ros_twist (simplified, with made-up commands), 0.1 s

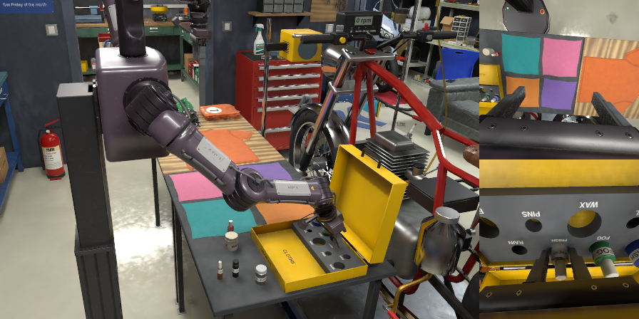R 667 -177 50, 42 4 -90, -9 100 0, 34. L 327 408 556, 0 0 -100, 0 100 0, 110. Base. Camera -23 -1205 897, 28 86 -42, 95 -30 2

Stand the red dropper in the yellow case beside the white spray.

right_twist: {linear: {x: -0.002, y: 0.006, z: 0.049}, angular: {x: 0.00, y: 0.00, z: 0.00}}
right_gripper: {position: 0.034}
left_twist: {linear: {x: 0.000, y: 0.000, z: 0.000}, angular: {x: 0.00, y: 0.00, z: 0.00}}
left_gripper: {position: 0.110}
cmd_vel: {linear: {x: 0.000, y: 0.000}, angular: {z: 0.00}}
